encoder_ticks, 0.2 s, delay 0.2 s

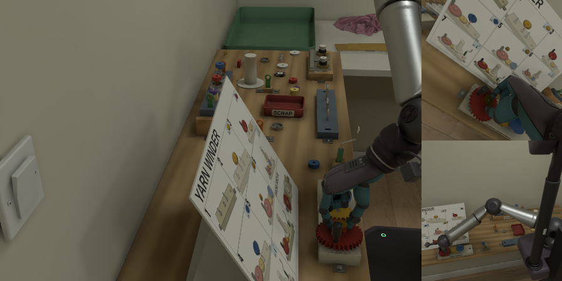R joints -60 80 40 54 93 -69 -66, 317 616 50, 1 0 -100, 100 1 1, 6, tips 14 34 123, 15 65 125, 7 45 62, -10 43 56, -22 42 51. Torso joints 810. Base. Camera 407 1445 673, 15 -86 -48, -99 -15 -3
1370,2958,2500,2660,3103,1260,1297,6,14,34,123,15,65,125,7,45,62,-10,43,56,-22,42,51,810,0,0,2048

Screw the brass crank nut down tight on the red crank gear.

1363,2967,2502,2639,3115,1239,1310,0,20,45,120,16,57,123,7,45,63,-10,43,56,-21,42,51,809,0,0,2048
